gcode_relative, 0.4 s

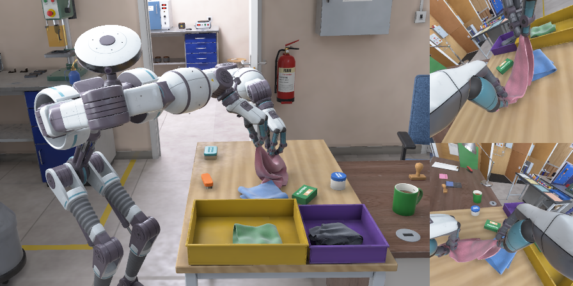R 701 226 203, 1 25 -97, 100 -2 1, 0, tips 20 50 153, 31 64 154, 6 64 154. L 665 377 101, 3 -7 -100, -97 25 -5, 1, tips 22 -41 154, 31 -62 155, 6 -63 154. Base. Camera 1523 -931 757, -62 69 -37, 75 66 -3

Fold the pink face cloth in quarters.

T1 G91 G1 X-5.0 Y12.1 Z8.7 A-2.8 B-0.8 C6.6 S0.0
T2 G91 G1 X10.7 Y28.2 Z30.8 A0.2 B-0.2 C-11.5 S0.0
